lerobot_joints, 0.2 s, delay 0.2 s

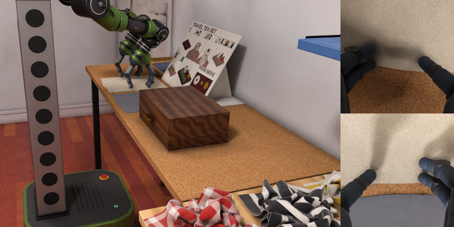R joints -26 -10 85 20 -110 25, 279 -74 802, 1 7 -100, 100 0 1, 57, tips 0 -38 146, 12 37 146, -12 36 146. L joints -20 -11 86 17 -111 20, 284 107 802, 1 -7 -100, -100 0 -1, 58, tips 0 38 145, 12 -37 146, -12 -37 146. Torso joints 781. Base. Camera -164 -1586 1263, 34 87 -35, 94 -35 3
{"right_j1.pos": -26.2, "right_j2.pos": -9.6, "right_j3.pos": 85.2, "right_j4.pos": 20.4, "right_j5.pos": -109.7, "right_j6.pos": 25.5, "right_grip.pos": 46, "right_thumb_x.pos": 0.0, "right_thumb_y.pos": -37.9, "right_thumb_z.pos": 145.7, "right_index_x.pos": 11.5, "right_index_y.pos": 37.0, "right_index_z.pos": 146.2, "right_middle_x.pos": -11.5, "right_middle_y.pos": 36.4, "right_middle_z.pos": 146.5, "left_j1.pos": -20.2, "left_j2.pos": -10.9, "left_j3.pos": 86.5, "left_j4.pos": 16.7, "left_j5.pos": -111.4, "left_j6.pos": 20.0, "left_grip.pos": 46, "left_thumb_x.pos": 0.0, "left_thumb_y.pos": 37.9, "left_thumb_z.pos": 145.0, "left_index_x.pos": 11.5, "left_index_y.pos": -36.9, "left_index_z.pos": 146.2, "left_middle_x.pos": -11.5, "left_middle_y.pos": -36.7, "left_middle_z.pos": 146.3, "t1.pos": 781.5, "forward.pos": 0.0, "left.pos": 0.0, "turn_left.pos": 0.0}

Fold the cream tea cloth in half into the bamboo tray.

{"right_j1.pos": -26.2, "right_j2.pos": -9.0, "right_j3.pos": 83.6, "right_j4.pos": 20.3, "right_j5.pos": -109.1, "right_j6.pos": 25.1, "right_grip.pos": 46, "right_thumb_x.pos": 0.0, "right_thumb_y.pos": -38.2, "right_thumb_z.pos": 145.3, "right_index_x.pos": 11.5, "right_index_y.pos": 37.4, "right_index_z.pos": 146.2, "right_middle_x.pos": -11.5, "right_middle_y.pos": 36.7, "right_middle_z.pos": 146.5, "left_j1.pos": -19.8, "left_j2.pos": -10.3, "left_j3.pos": 84.8, "left_j4.pos": 16.8, "left_j5.pos": -111.0, "left_j6.pos": 19.7, "left_grip.pos": 46, "left_thumb_x.pos": 0.0, "left_thumb_y.pos": 38.1, "left_thumb_z.pos": 145.0, "left_index_x.pos": 11.5, "left_index_y.pos": -37.3, "left_index_z.pos": 146.2, "left_middle_x.pos": -11.5, "left_middle_y.pos": -37.1, "left_middle_z.pos": 146.3, "t1.pos": 781.4, "forward.pos": 0.0, "left.pos": 0.0, "turn_left.pos": 0.0}
